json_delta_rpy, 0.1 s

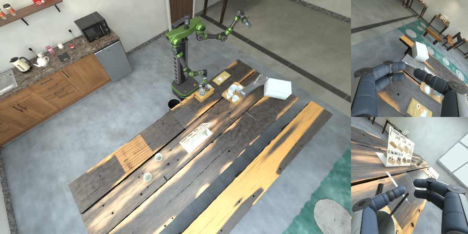R 715 -324 254, 47 -85 -21, -57 -48 67, 14, tips 0 -16 130, 12 16 130, -12 15 130. L 583 655 599, 84 20 -51, 42 -83 37, 14, tips 0 16 129, 12 -15 131, -12 -15 131. Base. Camera 1489 -1314 1850, -39 25 -89, 64 76 -6

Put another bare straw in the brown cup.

{"right": {"position": {"x": 0.7, "y": -0.8, "z": 14.1}, "rotation": {"roll": 3.2, "pitch": -0.2, "yaw": -2.0}}, "left": {"grip": 0.12}}
